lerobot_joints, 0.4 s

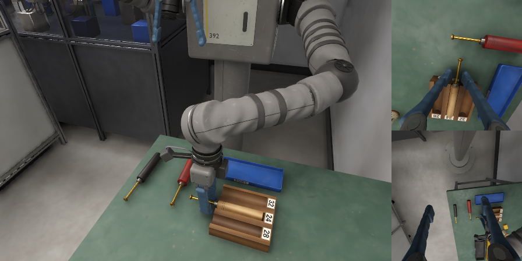R joints 118 34 -79 123 -98 122 -129, 327 -94 335, 0 0 -100, -2 100 0, 124. L joints 76 17 -81 70 -140 110 -75, 619 74 32, 0 1 -100, -100 3 0, 26. Camera 1005 192 586, -74 -27 -62, -31 95 -4
{"right_j1.pos": 117.7, "right_j2.pos": 34.3, "right_j3.pos": -79.4, "right_j4.pos": 123.0, "right_j5.pos": -97.9, "right_j6.pos": 121.5, "right_j7.pos": -129.5, "right_grip.pos": 100, "left_j1.pos": 76.3, "left_j2.pos": 16.7, "left_j3.pos": -80.7, "left_j4.pos": 70.2, "left_j5.pos": -140.2, "left_j6.pos": 110.4, "left_j7.pos": -75.0, "left_grip.pos": 21}

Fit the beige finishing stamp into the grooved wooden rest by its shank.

{"right_j1.pos": 117.7, "right_j2.pos": 34.3, "right_j3.pos": -79.4, "right_j4.pos": 123.0, "right_j5.pos": -97.9, "right_j6.pos": 121.5, "right_j7.pos": -129.5, "right_grip.pos": 100, "left_j1.pos": 83.0, "left_j2.pos": 15.7, "left_j3.pos": -80.2, "left_j4.pos": 70.9, "left_j5.pos": -138.7, "left_j6.pos": 117.3, "left_j7.pos": -76.8, "left_grip.pos": 21}
